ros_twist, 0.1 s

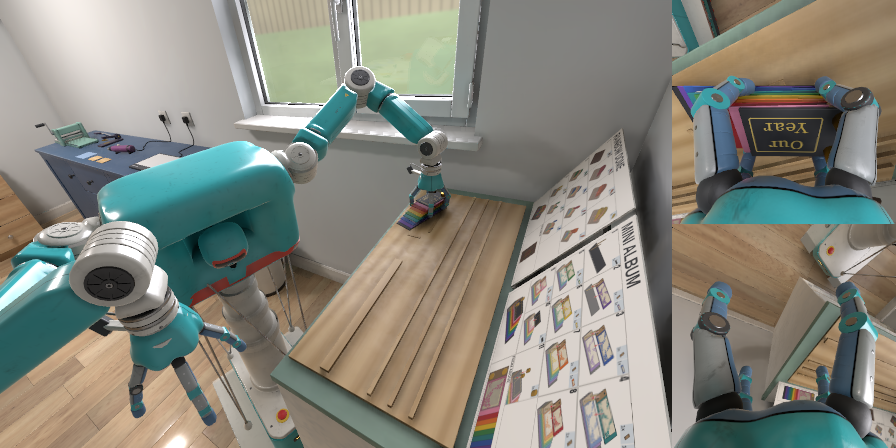R 456 -163 208, -1 -1 -100, 0 100 -1, 126, tips 0 -73 123, 72 0 123, 0 72 123, -72 0 123. L 235 628 35, -1 0 -100, -68 73 1, 82, tips 0 50 124, 48 0 123, 0 -45 123, -43 0 123. Base. Camera 814 -109 611, -70 44 -56, 60 79 -13

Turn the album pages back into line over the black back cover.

right_twist: {linear: {x: 0.000, y: 0.000, z: 0.000}, angular: {x: 0.00, y: 0.00, z: 0.00}}
right_gripper: {position: 0.126}
right_thumb: {thumb_x: 0.000, thumb_y: 0.000, thumb_z: 0.000}
right_index: {index_x: 0.000, index_y: 0.000, index_z: 0.000}
right_middle: {middle_x: 0.000, middle_y: 0.000, middle_z: 0.000}
right_ring: {ring_x: 0.000, ring_y: 0.000, ring_z: 0.000}
left_twist: {linear: {x: 0.014, y: -0.015, z: 0.002}, angular: {x: -0.02, y: 0.01, z: 0.64}}
left_gripper: {position: 0.067}
left_thumb: {thumb_x: 0.000, thumb_y: 0.000, thumb_z: 0.000}
left_index: {index_x: 0.000, index_y: 0.000, index_z: 0.000}
left_middle: {middle_x: 0.000, middle_y: 0.000, middle_z: 0.000}
left_ring: {ring_x: 0.000, ring_y: 0.000, ring_z: 0.000}
cmd_vel: {linear: {x: 0.000, y: 0.000}, angular: {z: 0.00}}
